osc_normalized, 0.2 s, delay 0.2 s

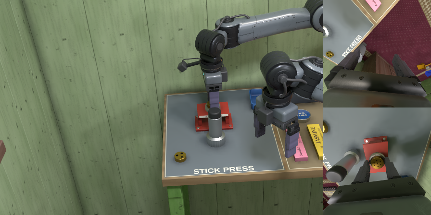R 596 -167 86, 0 0 -100, 7 -100 0, 44. L 459 136 159, 0 0 -100, -57 82 0, 94. Base. Camera 643 1050 916, 8 -82 -57, -99 -2 -10

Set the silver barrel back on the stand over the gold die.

[-0.004, 0.177, 0.173, 0.002, -0.003, 0.148, -0.36, 0.000, 0.000, 0.000, 0.000, 0.000, 0.000, -1.00, 0.000, 0.000, 0.000]
